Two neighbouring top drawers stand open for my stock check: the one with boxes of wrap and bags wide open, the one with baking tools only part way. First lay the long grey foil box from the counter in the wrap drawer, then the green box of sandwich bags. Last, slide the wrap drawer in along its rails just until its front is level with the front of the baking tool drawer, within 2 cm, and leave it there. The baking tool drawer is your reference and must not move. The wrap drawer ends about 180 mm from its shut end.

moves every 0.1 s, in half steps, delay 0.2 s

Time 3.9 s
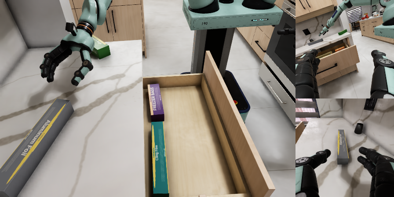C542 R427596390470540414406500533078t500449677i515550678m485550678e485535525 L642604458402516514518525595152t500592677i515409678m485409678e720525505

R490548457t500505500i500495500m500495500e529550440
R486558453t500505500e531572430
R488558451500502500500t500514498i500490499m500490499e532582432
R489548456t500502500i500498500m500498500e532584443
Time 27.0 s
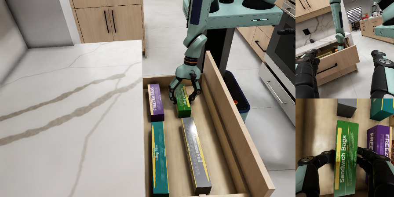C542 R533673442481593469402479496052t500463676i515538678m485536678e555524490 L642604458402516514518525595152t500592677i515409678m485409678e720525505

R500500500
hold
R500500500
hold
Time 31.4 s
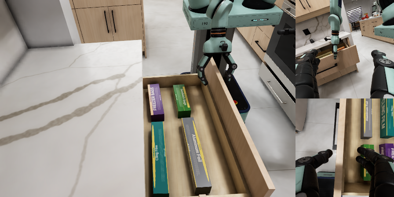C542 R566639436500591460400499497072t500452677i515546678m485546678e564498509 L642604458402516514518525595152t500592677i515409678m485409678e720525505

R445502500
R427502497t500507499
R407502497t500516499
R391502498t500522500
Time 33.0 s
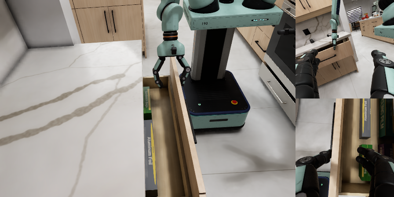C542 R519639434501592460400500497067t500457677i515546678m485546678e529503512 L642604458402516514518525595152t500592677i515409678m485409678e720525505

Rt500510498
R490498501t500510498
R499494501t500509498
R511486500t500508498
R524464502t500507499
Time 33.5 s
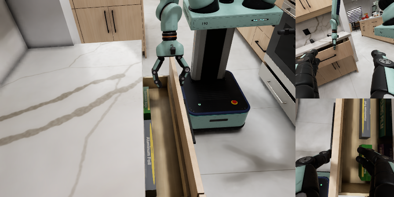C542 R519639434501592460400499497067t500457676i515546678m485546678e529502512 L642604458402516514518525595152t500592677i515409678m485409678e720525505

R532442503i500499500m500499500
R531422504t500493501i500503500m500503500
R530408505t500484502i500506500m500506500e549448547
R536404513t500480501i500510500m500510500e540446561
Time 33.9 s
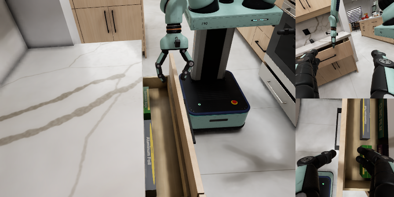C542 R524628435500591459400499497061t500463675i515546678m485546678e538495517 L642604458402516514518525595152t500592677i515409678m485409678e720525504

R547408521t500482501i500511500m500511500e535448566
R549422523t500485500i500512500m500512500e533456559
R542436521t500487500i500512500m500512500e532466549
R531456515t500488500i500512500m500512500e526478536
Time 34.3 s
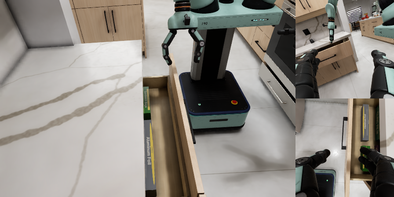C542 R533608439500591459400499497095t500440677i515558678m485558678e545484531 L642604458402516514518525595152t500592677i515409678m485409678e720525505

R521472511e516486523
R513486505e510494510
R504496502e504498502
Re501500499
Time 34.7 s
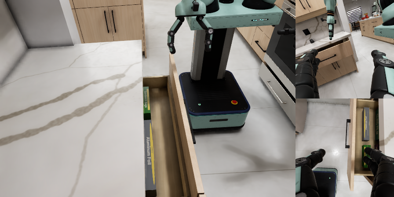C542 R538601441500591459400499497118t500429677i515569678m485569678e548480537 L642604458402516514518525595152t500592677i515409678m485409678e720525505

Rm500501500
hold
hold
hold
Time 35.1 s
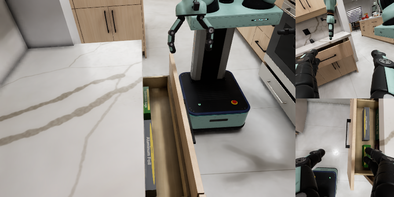C542 R538602441500591460400499497119t500429677i515570678m485570678e549480536 L642604458402516514518525595152t500592677i515409678m485409678e720525505

hold
hold
hold
hold
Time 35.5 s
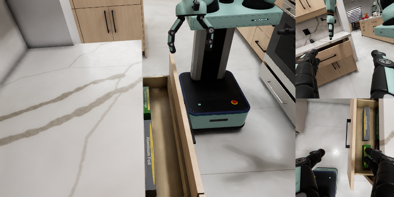C542 R538602441500592460400499497119t500428677i515570678m485570678e549480536 L642604458402516514518525595152t500592677i515409678m485409678e720525505

hold
hold
hold
hold
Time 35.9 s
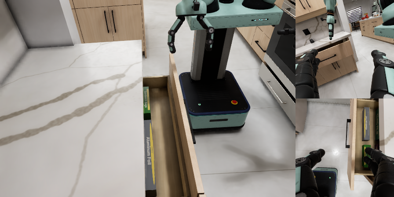C542 R538602441500592460400499497119t500428677i515570678m485570678e549480536 L642604458402516514518525595152t500592677i515409678m485409678e720525505

done
